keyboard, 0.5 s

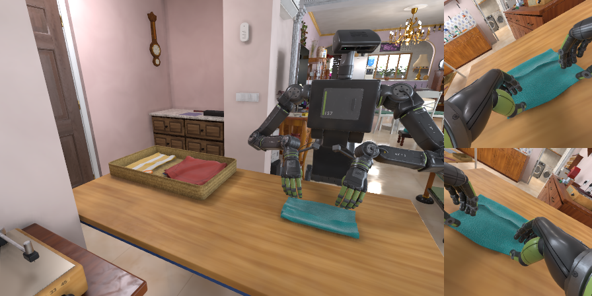R 309 453 795, 18 96 -22, -40 -13 -91, 25, tips 15 27 124, 21 67 125, 4 67 125, -12 68 121, -28 70 109. L 440 451 728, -28 96 2, 49 12 86, 26, tips 15 -26 124, 21 -67 125, 4 -67 125, -12 -68 122, -28 -69 109. Base. Camera 1295, 0 31 95, 100 1 0

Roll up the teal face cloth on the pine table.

L> a1 f1
